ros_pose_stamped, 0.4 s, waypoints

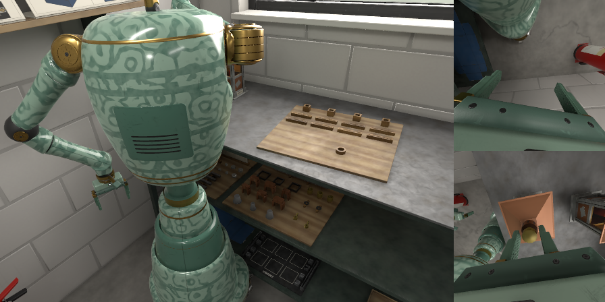R 538 3 1115, 0 0 -100, 84 -55 0, 38. L 131 324 646, 1 1 -100, -56 83 0, 110. Base. Camera -834 -211 1497, 84 4 -54, 1 -100 -6
right_pose: {position: {x: 0.5382, y: 0.0029, z: 1.1148}, orientation: {x: 0.879, y: 0.476, z: -0.002, w: 0.000}}
right_gripper: {position: 0.0380}
left_pose: {position: {x: 0.1312, y: 0.3241, z: 0.6461}, orientation: {x: -0.291, y: 0.957, z: 0.004, w: 0.004}}
left_gripper: {position: 0.1100}
base: {forward: 0.0000, left: 0.0000, turn_left: 0.000}

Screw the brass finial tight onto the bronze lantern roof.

right_pose: {position: {x: 0.5377, y: 0.0038, z: 1.1138}, orientation: {x: 0.976, y: 0.217, z: 0.001, w: 0.004}}
right_gripper: {position: 0.0000}
left_pose: {position: {x: 0.1312, y: 0.3242, z: 0.6461}, orientation: {x: -0.291, y: 0.957, z: 0.004, w: 0.004}}
base: {forward: 0.0000, left: -0.0001, turn_left: 0.000}
